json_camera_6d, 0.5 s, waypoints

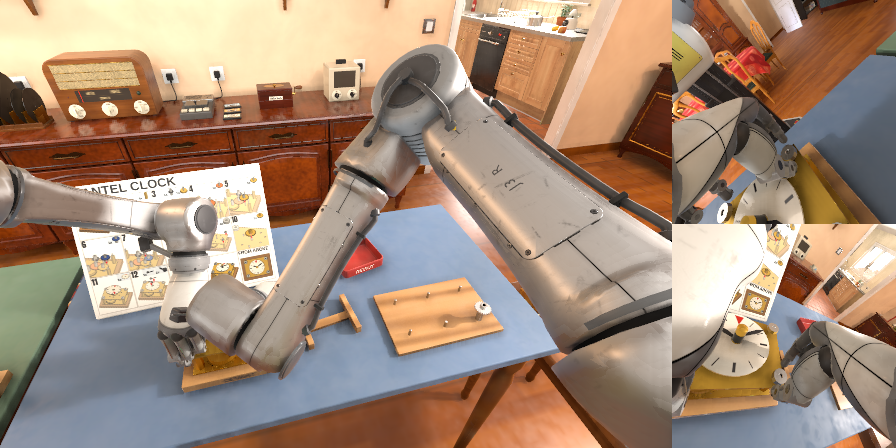R -124 198 623, 0 77 63, 25 -61 75, 19, tips 15 26 134, 17 76 135, 7 47 80, -11 43 71. L -262 223 593, 0 81 58, -5 -58 81, 19, tips 15 -26 134, 17 -75 135, 7 -47 80, -11 -44 71. Base. Camera 636, 0 -79 -61
{"right": {"position": [-0.124, 0.198, 0.623], "rotation": [-0.968, -0.159, 0.196, 0.252, -0.615, 0.747], "gripper": 0.019, "thumb": [0.015, 0.026, 0.134], "index": [0.017, 0.076, 0.135], "middle": [0.007, 0.047, 0.080], "ring": [-0.011, 0.043, 0.071]}, "left": {"position": [-0.262, 0.223, 0.593], "rotation": [-0.999, 0.030, -0.035, -0.046, -0.584, 0.810], "gripper": 0.019, "thumb": [0.015, -0.026, 0.134], "index": [0.017, -0.075, 0.135], "middle": [0.007, -0.047, 0.080], "ring": [-0.011, -0.044, 0.071]}, "base": [0.000, 0.000, 0.000]}

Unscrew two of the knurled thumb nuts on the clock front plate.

{"right": {"position": [-0.124, 0.198, 0.623], "rotation": [-0.967, -0.154, 0.202, 0.253, -0.618, 0.744], "gripper": 0.010, "thumb": [0.016, 0.032, 0.134], "index": [0.017, 0.068, 0.135], "middle": [0.007, 0.047, 0.080], "ring": [-0.011, 0.043, 0.071]}, "left": {"position": [-0.262, 0.223, 0.593], "rotation": [-0.999, 0.025, -0.034, -0.042, -0.583, 0.811], "gripper": 0.010, "thumb": [0.015, -0.032, 0.134], "index": [0.017, -0.067, 0.135], "middle": [0.007, -0.047, 0.081], "ring": [-0.011, -0.044, 0.070]}, "base": [0.000, 0.000, 0.000]}
